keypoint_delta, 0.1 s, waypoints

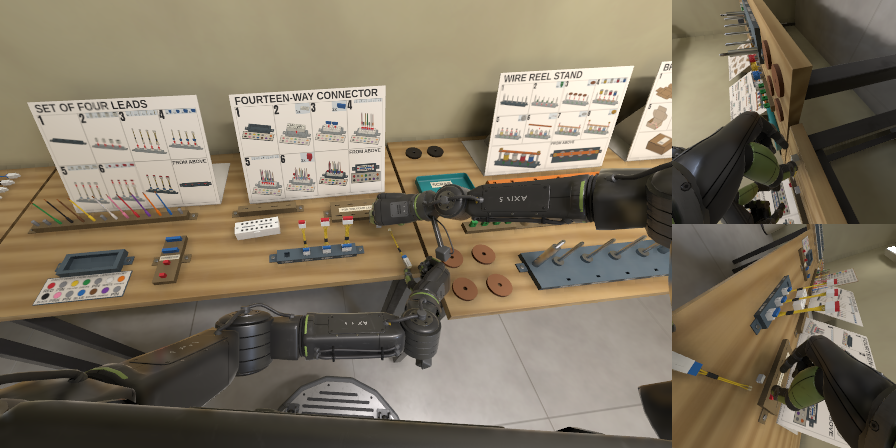R 123 564 447, -4 82 58, -100 0 -6, 11, tips 15 28 125, 15 66 126, 7 43 74, -10 41 66, -21 39 60. L 194 599 310, -25 54 80, -95 0 -30, 11, tips 15 -28 124, 15 -65 126, 6 -43 74, -10 -40 66, -21 -39 60. Base. Head 3 53. Camera 1420, 0 80 60, 100 0 0

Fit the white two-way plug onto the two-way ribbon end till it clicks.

R500500500496500499505500500t500501500i501500500m500500500r500500499l501500499 L496504506505499503497499500t500499499i500500500m500500500r500500500l500500499 B500500500 E500499
